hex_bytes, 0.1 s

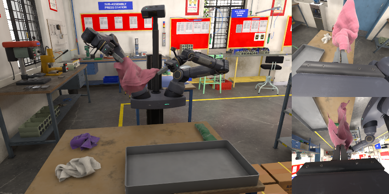R -149 144 1127, 76 65 7, -9 0 100, 3. L 76 231 1167, -86 44 -26, -29 0 96, 2. Base. Camera 665, -1 32 95, 100 3 0

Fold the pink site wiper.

8488048428067BF80CFF28307EB7AA7FC73C7FAFFF800800800
